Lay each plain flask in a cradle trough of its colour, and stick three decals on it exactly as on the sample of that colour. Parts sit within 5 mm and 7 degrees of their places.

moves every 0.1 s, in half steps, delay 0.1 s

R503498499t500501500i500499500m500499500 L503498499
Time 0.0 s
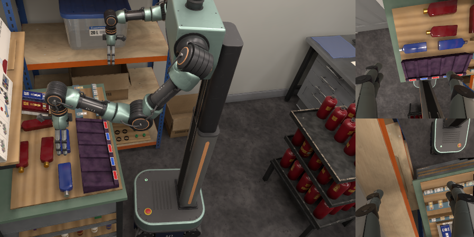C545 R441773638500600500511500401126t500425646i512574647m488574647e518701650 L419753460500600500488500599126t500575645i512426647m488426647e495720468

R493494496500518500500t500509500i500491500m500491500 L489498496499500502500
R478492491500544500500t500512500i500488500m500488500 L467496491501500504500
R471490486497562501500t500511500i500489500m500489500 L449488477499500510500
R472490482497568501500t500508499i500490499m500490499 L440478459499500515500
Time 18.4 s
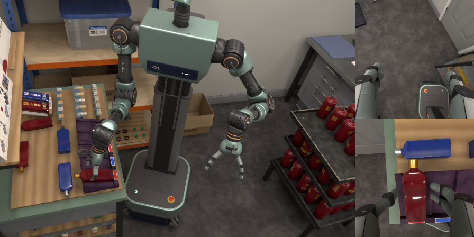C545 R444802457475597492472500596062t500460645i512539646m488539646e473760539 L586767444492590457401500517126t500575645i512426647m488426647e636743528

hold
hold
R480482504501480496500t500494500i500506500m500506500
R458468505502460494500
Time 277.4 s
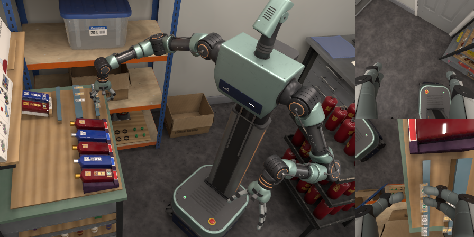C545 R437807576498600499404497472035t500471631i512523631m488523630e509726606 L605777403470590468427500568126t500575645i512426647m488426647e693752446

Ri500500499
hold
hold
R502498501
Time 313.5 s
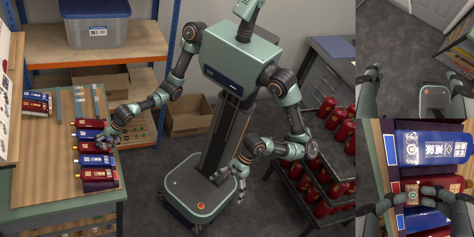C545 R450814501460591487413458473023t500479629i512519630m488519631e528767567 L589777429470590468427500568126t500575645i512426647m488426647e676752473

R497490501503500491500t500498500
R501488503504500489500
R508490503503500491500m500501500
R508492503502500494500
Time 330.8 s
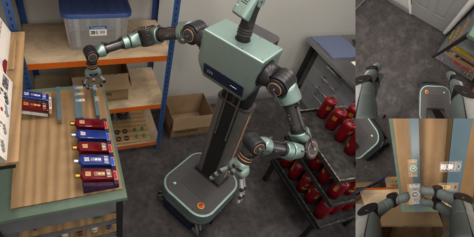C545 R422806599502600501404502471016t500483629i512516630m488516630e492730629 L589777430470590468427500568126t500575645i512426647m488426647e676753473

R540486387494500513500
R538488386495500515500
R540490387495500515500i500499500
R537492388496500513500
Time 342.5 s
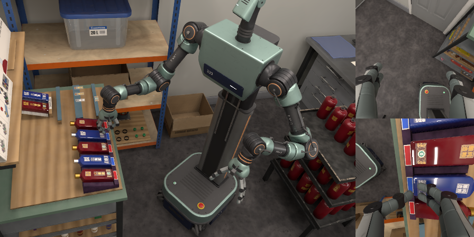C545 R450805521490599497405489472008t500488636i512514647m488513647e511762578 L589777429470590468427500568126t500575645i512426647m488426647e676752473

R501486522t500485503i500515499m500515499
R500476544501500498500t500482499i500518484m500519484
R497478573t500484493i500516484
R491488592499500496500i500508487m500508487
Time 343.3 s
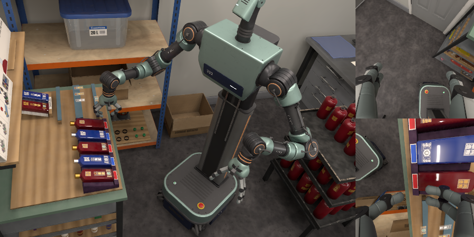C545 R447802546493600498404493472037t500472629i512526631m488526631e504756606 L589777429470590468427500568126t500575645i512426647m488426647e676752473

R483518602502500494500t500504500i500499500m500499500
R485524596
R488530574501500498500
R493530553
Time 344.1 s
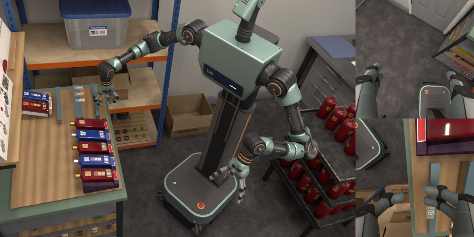C545 R442810575497600499404497471031t500475629i512524631m488524631e500739630 L589777429470590468427500568126t500575645i512426647m488426647e676753473

R502496501
R502486501e499490497 L502488501e500490500
R502472501e499476497 L502472501e500474500
R502458501e499462497 L502458501e498462499
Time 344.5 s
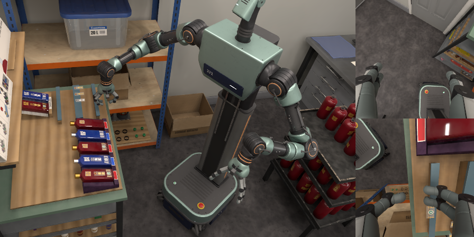C545 R442810575497600499404497471031t500475629i512524631m488524631e500739630 L589776429470590468427500568126t500575645i512426647m488426647e676752473

R502456501e501460498 L504456501e499458502
R502464501e501466496 L504464501e499464504
R502480501e501482496 L502480501e499480504
hold
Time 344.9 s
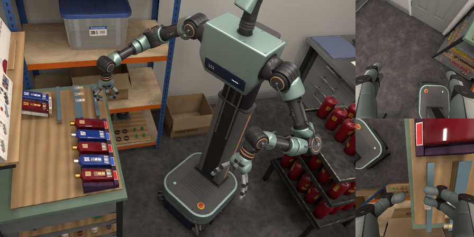C545 R442801575497600500404497471031t500475629i512524631m488524631e500730630 L589768429471590468427500568126t500575645i512426647m488426647e676743473

L502498501
R502496501
hold
hold
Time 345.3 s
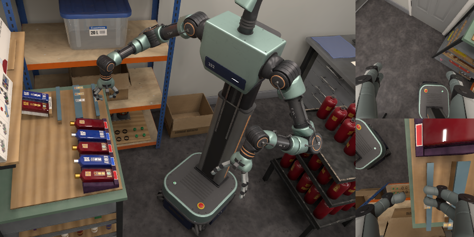C545 R442801574497600499404497471031t500475629i512524631m488524631e500730629 L589767429471590468427500568126t500575645i512426647m488426647e676743473

R492504510
R480512523
R467524537
R455532548501500498500
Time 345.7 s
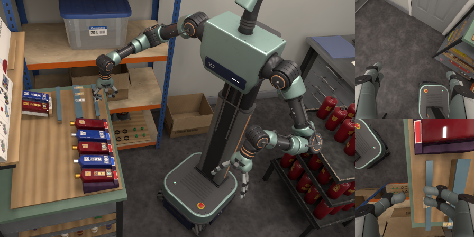C545 R440802577497600499404497471031t500475629i512524631m488524631e500730629 L589767429470590468427500568126t500575645i512426647m488426647e676742473

R451538553
R451540553
R460538544499500502500
R470536532
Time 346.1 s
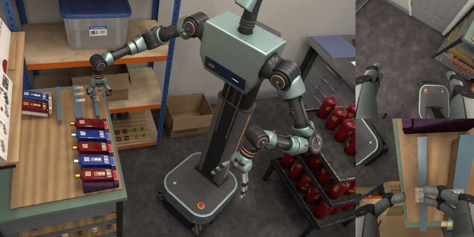C545 R429810587498600500404498471031t500475629i512524631m488524631e498732624 L589767429470590468427500568126t500575645i512426647m488426647e676742473

R486522516
R496508507
hold
hold
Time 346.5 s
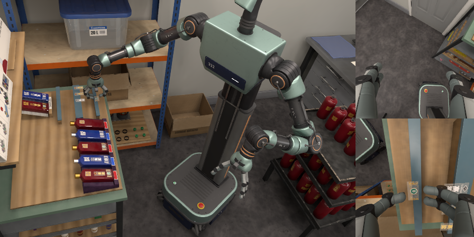C545 R425816591498600499404498471031t500475629i512524631m488524631e497733620 L589767429470590468427500568126t500575645i512426647m488426647e676742473

hold
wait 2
R504496499
hold
hold
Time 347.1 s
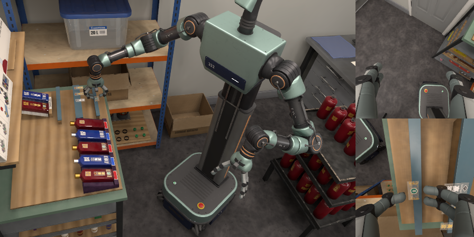C545 R425815591498600499404498471031t500475629i512524631m488524631e497733620 L589767429471590468427500568126t500575645i512426647m488426647e676742473

hold
R500504500500502500500
R500510500
R500512500
R500512500
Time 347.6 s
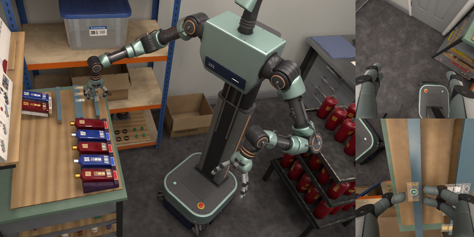C545 R425817591498600499404498472031t500475629i512524631m488524631e497734619 L589767429470590468427500568126t500575645i512426647m488426647e676742473

R500508500500500500500
R502506501
hold
hold
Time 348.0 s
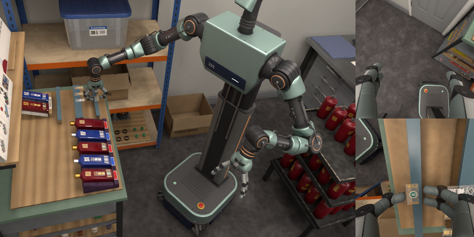C545 R425819591498600499404498472031t500475629i512524631m488524631e497735617 L589767429470590468427500568126t500575645i512426647m488426647e676742473

hold
Rt500507500i500495500m500495500
R502498501t500510500
Ri500495500m500495500
R498498499500500500500t500497500i500495500m500495500
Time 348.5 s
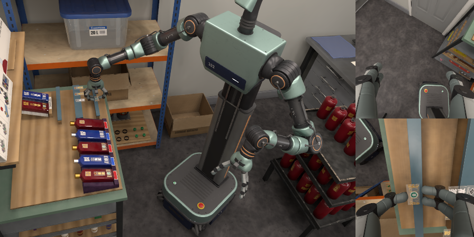C545 R425819591498600500404498472024t500480630i512520631m488520631e497735617 L589767429470590468427500568126t500575645i512426647m488426647e676742473

Rt500498498i500497498m500497498
R494500498501500498500t500499498
Rt500503499i500498499m500498499
R496498499
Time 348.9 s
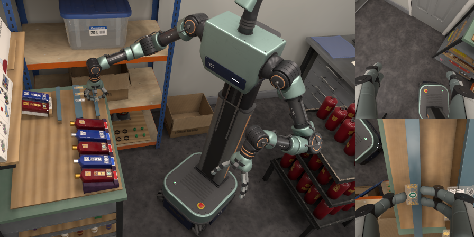C545 R424819591499600500404499472024t500477629i512518630m488518630e496735616 L589767429470590468427500568126t500575645i512426647m488426647e676743473

R497498501500500500500
hold
Rm500499499
Ri500499499
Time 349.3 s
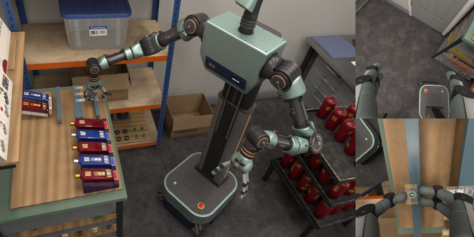C545 R424819591500600500404500472022t500478629i512517630m488517630e495735615 L589767429470590468427500568126t500575645i512426647m488426647e676743473

hold
Rm500499500
Rt500503499
R500500500t500504499i500499500m500499500
R502500501501500498500
R504498501499500496500t500504500i500501501m500502501
R504498501501500492500
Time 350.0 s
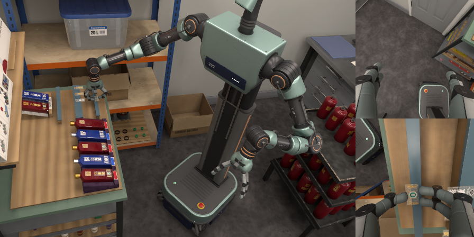C545 R424819591501600500404501472019t500480629i512516630m488516630e495735615 L589767429470590468427500568126t500575645i512426647m488426647e676743473

R501498503503500491500t500503500i500502501
R501498503504500489500m500502501
R502496501504500489500t500503499
R502496501503500491500i500502501
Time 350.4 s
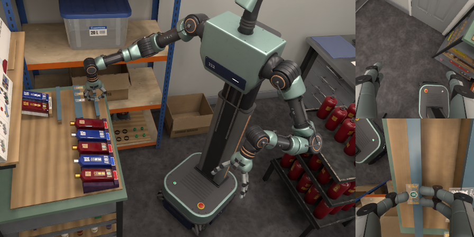C545 R425819591508600502404508472019t500481631i512516630m488517630e493735610 L589767429470590468427500568126t500575645i512426647m488426647e676743473

R502494501m500502502
R502494501501500496500t500503497i500502502m500503502
R502494501501500498500i500503502
Rt500501498i500501501
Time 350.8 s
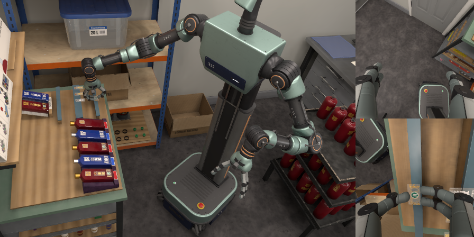C545 R425818591512599503405512472018t500483629i512518631m488518631e491734607 L589767429470590468427500568126t500575645i512426647m488426647e676742473

Rt500500499i500499500m500499500
Rt500499500
Ri500496500m500495500
R497498501501500498500i500499499m500499499
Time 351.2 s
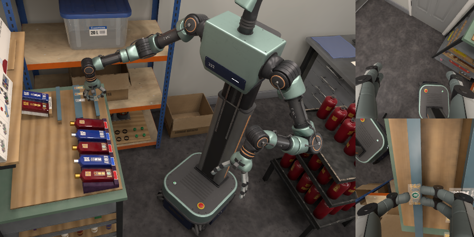C545 R425818591512599503405512472018t500483628i512518631m488518631e491734607 L589767429471590468427500568126t500575645i512426647m488426647e676742473

R496498501501500496500
R496500499t500501500
R499500497i500499500
R501498498499500502500i500499500m500499500
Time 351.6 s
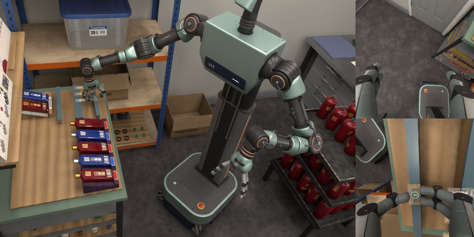C545 R424819591514599504405514472017t500483629i512517630m488517630e489733603 L589767429470590468427500568126t500575645i512426647m488426647e676742473

R502498501499500504500
hold
hold
R502494501
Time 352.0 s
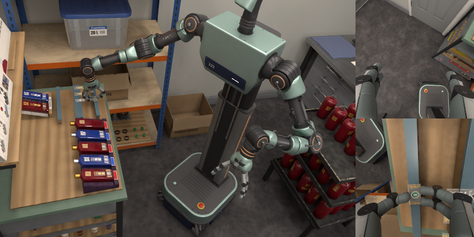C545 R423819591512599503405513472016t500483629i512516630m488517630e490734604 L589767429470590468427500568126t500575645i512426647m488426647e676742473

R502494501
R504490501499500502500
R504486501499500504500
R503480503498500506500
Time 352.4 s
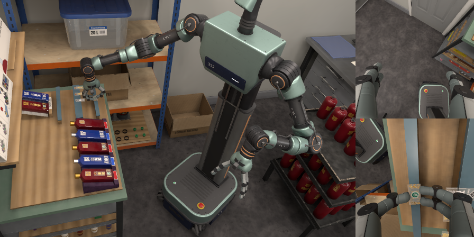C545 R423817591511599503405512472016t500483629i512516630m488517630e490734605 L589767429471590468427500568126t500575645i512426647m488426647e676742473

R503478503498500506500
R504486501
hold
hold
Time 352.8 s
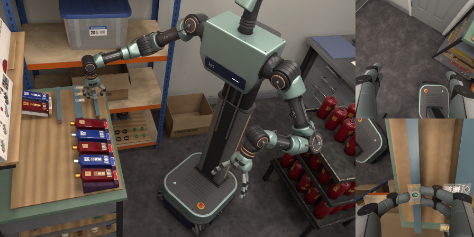C545 R424815591508600502404509472016t500483629i512516630m488517630e492734611 L589767429470590468427500568126t500575645i512426647m488426647e676742473

hold
hold
R508480482499500504500
R518466459497500508500
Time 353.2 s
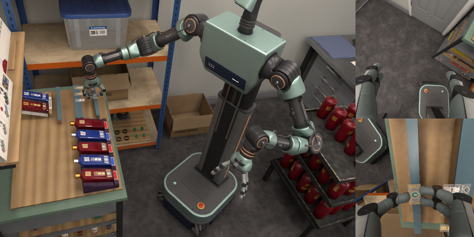C545 R424814591508600502404509472016t500483629i512516630m488517630e492734611 L589767429470590468427500568126t500575645i512426647m488426647e676742473

R528464434496500513500
R536470411496500518500
R538476397494500523500
R542482387492500525500
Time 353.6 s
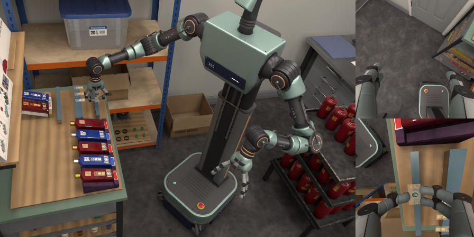C545 R429808575497600500404497472016t500483629i512516630m488517630e497736617 L589767429470590468427500568126t500575645i512426647m488426647e676742473

R542490387492498525500
R538496391492498525500
R533506401493500521500
R526514416494500517500
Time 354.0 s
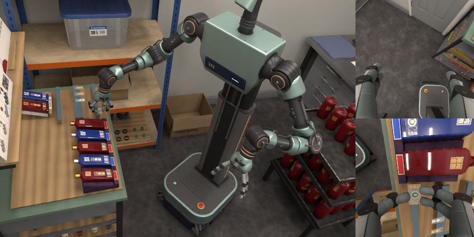C545 R436806554481598495406481471016t500483629i512516630m488517630e506745611 L589767429471590468427500568126t500575645i512426647m488426647e676743473

R512522445497500509500
R504528468498500506500
R497526489
R497522497
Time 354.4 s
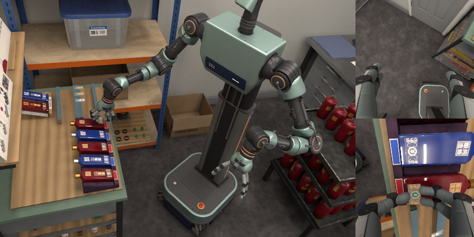C545 R440811540473596492408472472016t500483629i512516630m488517630e513752600 L589767429470590468427500568126t500575645i512426647m488426647e676742473

R497516501
R497510501
hold
hold
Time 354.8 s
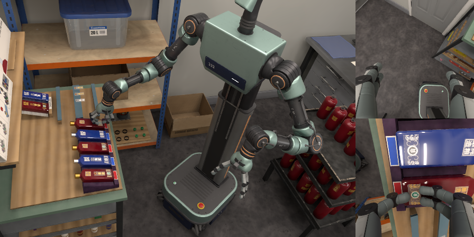C545 R438815540473596492408472472016t500483629i512516630m488517630e513753598 L589767429470590468427500568126t500575645i512426647m488426647e676742473

hold
R501500503
R499500502t500499500i500501500m500501500
Rt500497500i500503500m500502500
Rt500497501m500503500
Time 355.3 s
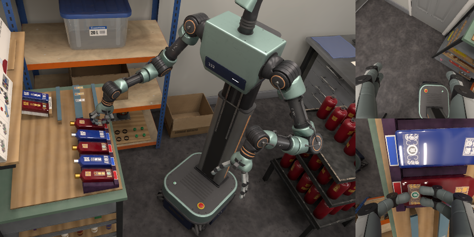C545 R438815540473596492408472472017t500483629i512516630m488517630e513753598 L589767429470590468427500568126t500575645i512426647m488426647e676742473

R502498501498498506500t500497501m500502500
R502496501496498511500t500498501
R504496501494500517500
R503496503493500521500t500498500
